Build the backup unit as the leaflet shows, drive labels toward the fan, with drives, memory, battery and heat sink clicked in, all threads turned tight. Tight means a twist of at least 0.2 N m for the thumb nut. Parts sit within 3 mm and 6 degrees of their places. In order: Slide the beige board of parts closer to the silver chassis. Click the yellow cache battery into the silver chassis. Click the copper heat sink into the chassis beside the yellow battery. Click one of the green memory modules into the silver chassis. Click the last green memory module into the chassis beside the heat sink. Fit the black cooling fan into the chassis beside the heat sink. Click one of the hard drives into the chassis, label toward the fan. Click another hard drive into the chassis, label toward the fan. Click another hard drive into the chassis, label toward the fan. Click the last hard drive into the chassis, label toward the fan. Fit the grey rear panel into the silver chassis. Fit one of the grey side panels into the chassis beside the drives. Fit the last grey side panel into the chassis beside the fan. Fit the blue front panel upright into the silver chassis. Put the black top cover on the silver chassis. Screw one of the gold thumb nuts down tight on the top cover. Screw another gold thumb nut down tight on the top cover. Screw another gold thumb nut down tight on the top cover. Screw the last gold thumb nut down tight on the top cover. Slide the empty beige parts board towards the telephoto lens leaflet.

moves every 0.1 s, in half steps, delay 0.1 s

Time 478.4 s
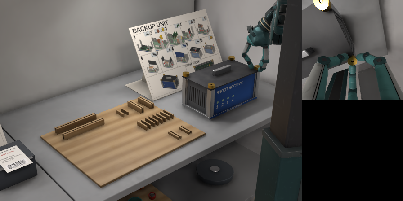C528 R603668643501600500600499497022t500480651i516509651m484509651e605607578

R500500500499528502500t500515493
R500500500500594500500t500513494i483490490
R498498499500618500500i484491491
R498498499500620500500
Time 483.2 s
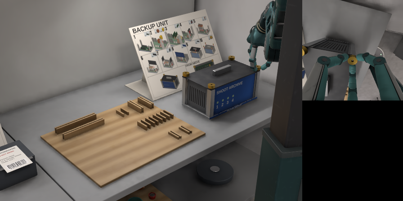C528 R603668643500600500546500411024t500479651i517510651m483510651e599618562

R500500500500380500500i498499499
R500500500499380502500t500500501i503502501m498501501
R500500500499380502500t500501500i499499500m502499499
R500498500499396502500t500507497i491495496m511494495
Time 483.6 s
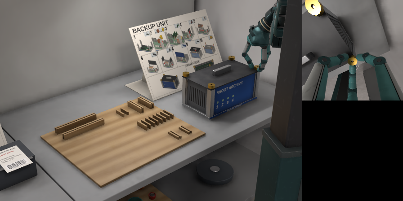C528 R603669643501600500597499475025t500479652i518510651m482510652e604611573

R498498499499474502500t500514494i482490491m519489490
R500500500497560501500t500515493i481489489m519489489
R498498499500608500500t500511495i486492492m516491491
R498498499500618500500t500513494i484491491m517490490
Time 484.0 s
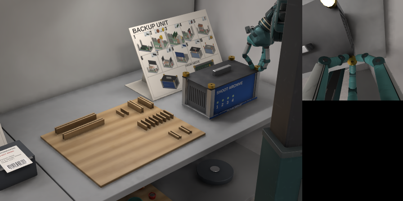C528 R603669643500600499597500477020t500481651i515509650m484509651e605608577

R498498499500620500500i483490490m518489489
R500500500500620500500t500510495i487492493m514492493
R500498500501618498500t500503499i495497498m505497498
R500498500502604497500t500499500i501500500m499500500
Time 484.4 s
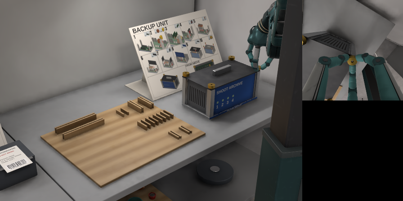C528 R603669643499600499548499412020t500481651i515509651m484509651e601617565

R497498501501526498500t500499500i501501500
R500500500500442500500
R502500501500392500500
R502502501502382501500
